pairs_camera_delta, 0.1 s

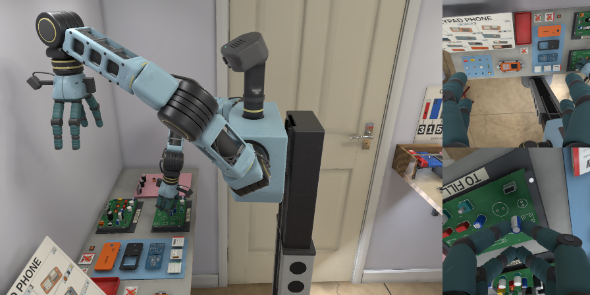R -210 238 1315, -18 86 47, -34 39 -85, 8, tips 18 -12 130, 19 12 131, -19 6 130, -19 -6 130. L -317 -35 769, 1 91 41, 5 -41 91, 112, tips 19 66 131, 19 -66 131, -19 -66 131, -19 66 131. Base. Camera 813, 0 -91 -41

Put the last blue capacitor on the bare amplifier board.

R: position x=+7 y=+20 z=-3 rotation rx=-0.5 ry=+3.9 rz=+1.8 grip=-8 thumb thumb_x=+0 thumb_y=+6 thumb_z=-2 index index_x=+0 index_y=-11 index_z=-5 middle middle_x=+0 middle_y=-9 middle_z=-4 ring ring_x=+0 ring_y=+9 ring_z=-4 | L: position x=+0 y=+0 z=+0 rotation rx=+0.0 ry=+0.0 rz=+0.1 | base forward=+0 left=+0 turn_left=+0.0
